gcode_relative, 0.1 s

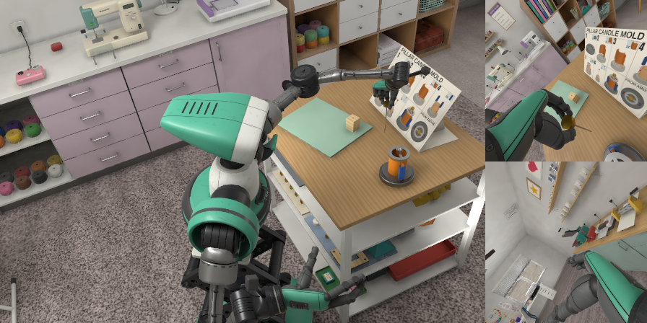R 351 -362 512, 53 85 9, 85 -53 -4, 96, tips 15 -12 123, 21 106 124, 4 106 125, -13 107 122, -28 104 102. L 510 526 299, 1 0 -100, 40 -92 0, 22, tips 15 -26 124, 24 -63 126, 6 -64 125, -10 -43 56, -22 -42 51. Base. Camera 368 -942 1369, -23 71 -67, 97 18 -14

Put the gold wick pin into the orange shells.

T2 G91 G1 X12.1 Y-19.1 Z2.0 A0.1 B0.0 C0.5 S7.1
